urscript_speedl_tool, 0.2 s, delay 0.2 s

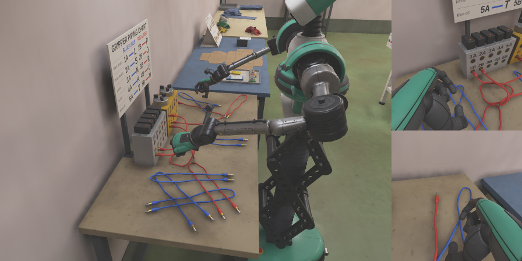R 21 755 1611, -32 92 -22, -57 -1 82, 29, tips 16 16 107, 16 78 108, 6 43 74, -10 40 66, -22 39 60. L -38 638 900, 9 87 49, 98 1 -20, 13, tips 18 -27 106, 17 -67 108, 6 -43 74, -10 -40 66, -22 -39 59. Base. Camera 818, 0 53 85, 100 0 0

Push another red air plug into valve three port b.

speedl(in_tool([0.021, 0.003, -0.032, -0.03, 0.01, 0.03]), a=5) # right
rq_move(197) # right
set_thumb([0.005, 0.027, -0.005]) # right
set_index([0.005, -0.034, 0.000]) # right
set_middle([0.000, 0.000, 0.000]) # right
set_ring([0.000, 0.000, 0.000]) # right
set_little([0.000, 0.000, 0.000]) # right
speedl(in_tool([0.000, 0.000, 0.000, 0.00, 0.00, 0.00]), a=5) # left
rq_move(219) # left
set_thumb([0.000, 0.000, 0.000]) # left
set_index([0.000, 0.000, 0.000]) # left
set_middle([0.000, 0.000, 0.000]) # left
set_ring([0.000, 0.000, 0.000]) # left
set_little([0.000, 0.000, 0.000]) # left
set_base([0.000, 0.000, 0.00])
